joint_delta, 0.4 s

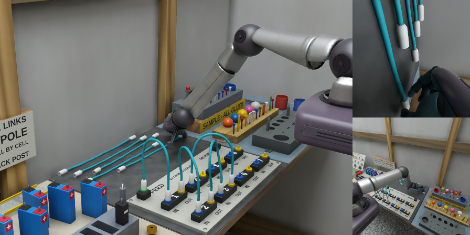R joints 17 91 20 58 51 -48 -106, 708 -214 18, -2 -77 -64, 100 -3 0, 12, tips 15 27 124, 15 66 125, 7 43 74, -10 40 66, -21 39 60. Torso joints 887. Base. Camera -196 1218 714, 51 -79 -35, -83 -55 3

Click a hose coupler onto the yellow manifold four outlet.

R498512497487497503504501t500500500i500500500m500500500r500500500l500500500 B500500500
